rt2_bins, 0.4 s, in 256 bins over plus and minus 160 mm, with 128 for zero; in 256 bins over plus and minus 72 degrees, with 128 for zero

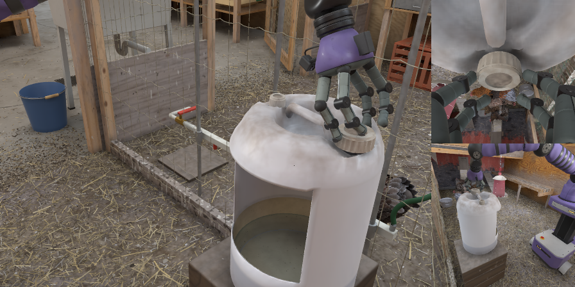R 683 -340 771, -7 -50 -86, 99 -12 -1, 59, tips 18 -42 147, 18 33 147, -18 27 145, -18 -26 145. Camera 123 -612 1057, 59 65 -49, 74 -67 0

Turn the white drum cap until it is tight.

0 128 129 128 128 128 128 108 129 121 128 128 135 128 128 139 128 128 117 129
